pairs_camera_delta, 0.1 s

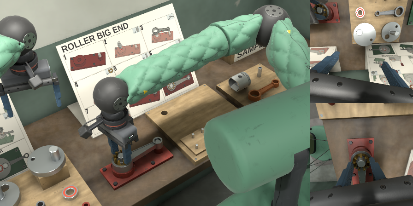R -92 139 1100, 5 76 65, -70 -43 56, 42. L -306 8 1028, 0 76 66, -94 22 -25, 110. Camera 1743, -5 -76 -65

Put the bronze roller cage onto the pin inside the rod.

R: position x=+0 y=+2 z=+2 rotation rx=+0.1 ry=+0.0 rz=+0.1 grip=-10 | L: position x=+1 y=+1 z=-2 rotation rx=-0.1 ry=+0.1 rz=+0.1
